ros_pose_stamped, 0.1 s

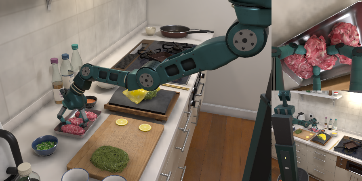R 633 -253 6, 1 -1 -100, -98 -21 -1, 47, tips 0 -33 140, 28 16 140, -27 16 139. Base. Camera 435 774 681, -5 -89 -45, -100 5 0
pose: {position: {x: 0.6329, y: -0.2531, z: 0.0058}, orientation: {x: -0.777, y: 0.629, z: -0.006, w: 0.001}}
gripper: {position: 0.0473}
thumb: {thumb_x: 0.0000, thumb_y: -0.0326, thumb_z: 0.1400}
index: {index_x: 0.0277, index_y: 0.0160, index_z: 0.1397}
middle: {middle_x: -0.0271, middle_y: 0.0156, middle_z: 0.1395}
base: {forward: 0.0000, left: 0.0000, turn_left: 0.000}

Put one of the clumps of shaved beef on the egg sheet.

pose: {position: {x: 0.6309, y: -0.2524, z: -0.0017}, orientation: {x: -0.777, y: 0.629, z: 0.000, w: 0.000}}
gripper: {position: 0.0410}
thumb: {thumb_x: 0.0000, thumb_y: -0.0308, thumb_z: 0.1388}
index: {index_x: 0.0243, index_y: 0.0143, index_z: 0.1372}
middle: {middle_x: -0.0247, middle_y: 0.0140, middle_z: 0.1369}
